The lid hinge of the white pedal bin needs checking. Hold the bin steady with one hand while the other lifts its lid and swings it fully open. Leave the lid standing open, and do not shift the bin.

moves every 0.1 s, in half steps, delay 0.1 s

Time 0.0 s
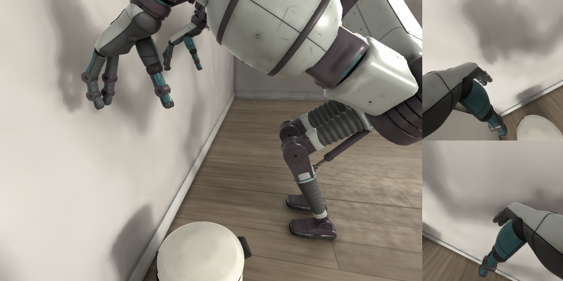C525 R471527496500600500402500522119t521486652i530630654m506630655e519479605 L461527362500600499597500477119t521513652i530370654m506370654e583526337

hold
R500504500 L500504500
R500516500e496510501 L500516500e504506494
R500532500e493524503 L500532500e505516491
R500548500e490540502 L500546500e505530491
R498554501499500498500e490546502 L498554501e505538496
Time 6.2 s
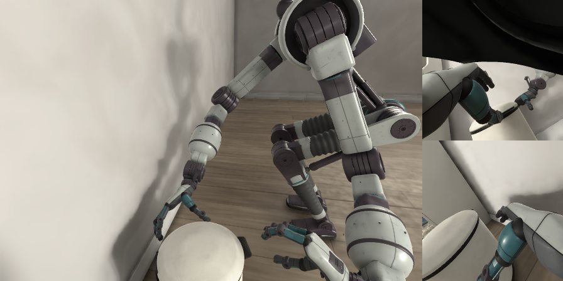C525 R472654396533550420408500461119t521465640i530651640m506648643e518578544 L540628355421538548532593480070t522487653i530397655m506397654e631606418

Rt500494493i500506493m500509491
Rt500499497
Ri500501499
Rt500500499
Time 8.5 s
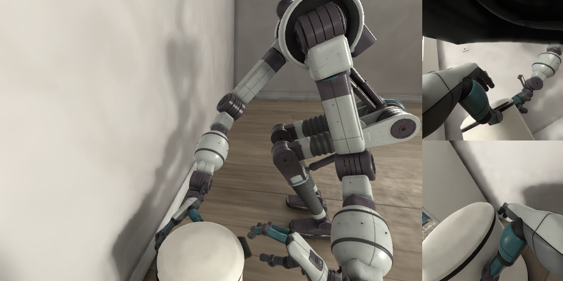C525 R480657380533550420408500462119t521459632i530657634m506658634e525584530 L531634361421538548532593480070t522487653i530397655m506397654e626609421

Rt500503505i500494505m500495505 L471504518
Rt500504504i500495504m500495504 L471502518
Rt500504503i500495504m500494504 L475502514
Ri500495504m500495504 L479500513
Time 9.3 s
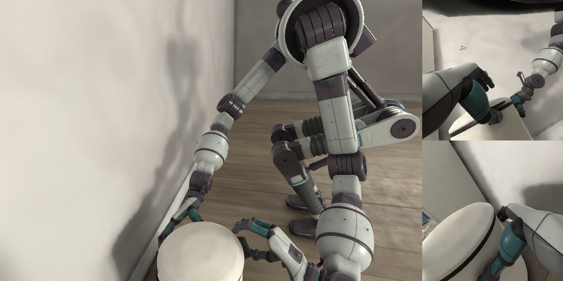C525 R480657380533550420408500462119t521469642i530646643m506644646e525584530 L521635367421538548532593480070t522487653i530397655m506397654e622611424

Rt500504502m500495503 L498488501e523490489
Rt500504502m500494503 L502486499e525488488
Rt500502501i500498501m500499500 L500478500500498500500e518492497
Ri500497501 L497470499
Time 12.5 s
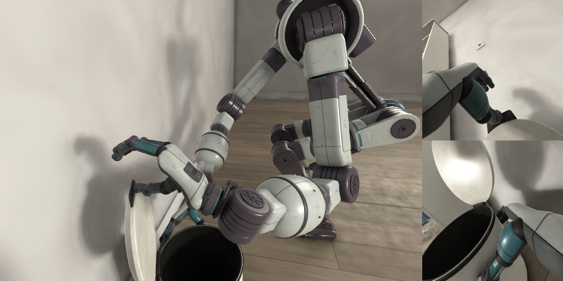C525 R480657380533550420408500462119t521473644i530645643m505639649e525584531 L456564353406524525523597493069t521486653i530397655m506397654e598610398

hold
R499500503i500498501m500499500 L524498495
R497498508i500499500 L547494488e539494502
R492494523i500501500m500501500 L574488481
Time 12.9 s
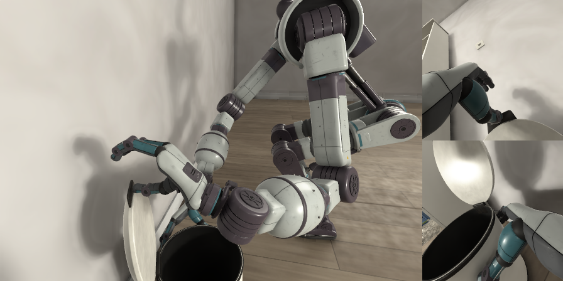C525 R480657380533550420408500462119t521473644i530645643m505639649e525584531 L457564353406524524524597493069t521486653i530397655m506397654e598610398

R488488541t500499499i500502499m500502499 L588484478
R483478565t498496498i500505497m500507496 L596484477
R484466579t499494497i500507494m500511492 L597484474e564488509
R485458588t500491492i500510491m500513489 L597482474e564486509
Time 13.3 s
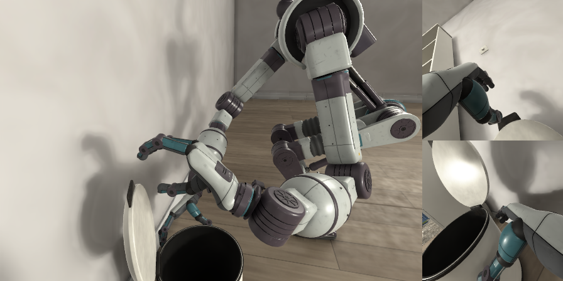C525 R478655388533550420408500462119t521471643i530647642m505641648e523583539 L473561349406525524524597493069t521486653i530397655m506397654e610608399

R492452587t501490491i500510490m500512489 L595484475e562486510
R494450587t501490490m500510490 L584486479e552488512
R495452584 L572488482e542488509
R493460569 L555490487
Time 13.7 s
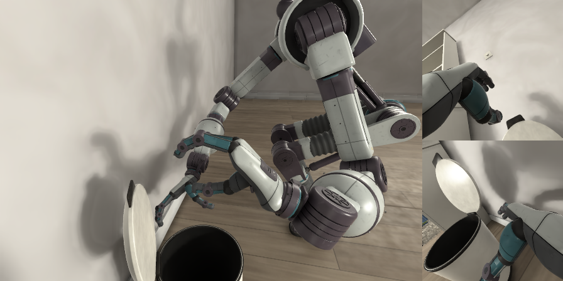C525 R476646405533550420408500462119t521459633i530659631m505657634e521580559 L492558344406525524524597493069t521486653i530397655m506397654e622605401

R494472550t500498499 L541494490
R497484525 L521498494
R499494509
hold
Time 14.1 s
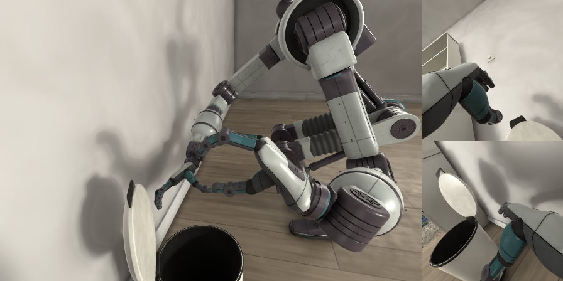C525 R474639416533550420408500462119t521456630i530660630m505660631e520575570 L501556342406525524524597493069t521486653i530397655m506397654e627604403

hold
hold
hold
R500500500
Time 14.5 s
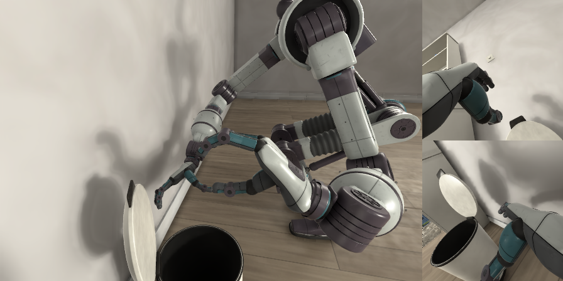C525 R475639417533550420408500461119t521455630i530660630m505660631e519574570 L501556342406525525524597493069t521486653i530397655m506397654e627604402

hold
hold
hold
hold
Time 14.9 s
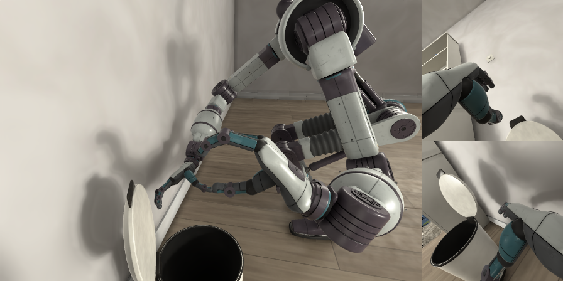C525 R474639417533550420408500461119t521455630i530660630m505660631e519574570 L501556342406525525524597493069t521486653i530397655m506397654e627604402

hold
hold
hold
hold
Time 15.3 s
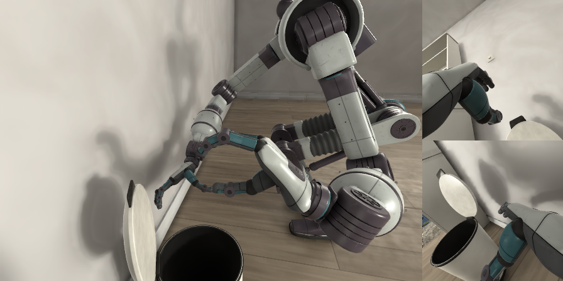C525 R474639416533550420408500461119t521455630i530660630m505660631e519574570 L501556342406525525524597493069t521486653i530397655m506397654e627604402

done
